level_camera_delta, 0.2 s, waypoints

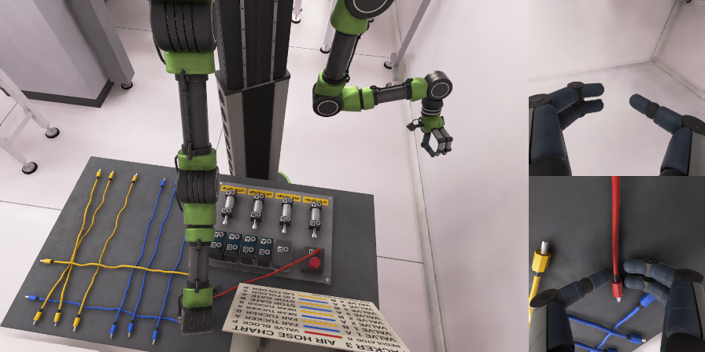R -185 1073 140, 0 100 0, 46 0 -89, 17, tips 0 -18 129, 12 17 130, -12 16 131. L 609 829 578, 18 47 -86, 3 88 48, 31, tips 0 24 129, 12 -24 130, -12 -24 130. Base. Camera 1073, 2 86 51, 100 -2 0

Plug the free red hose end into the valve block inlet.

R501499500500500500488t500506501i500494500m500492500 L500500499500500500501t500500500i500500500m500500500 B500500500
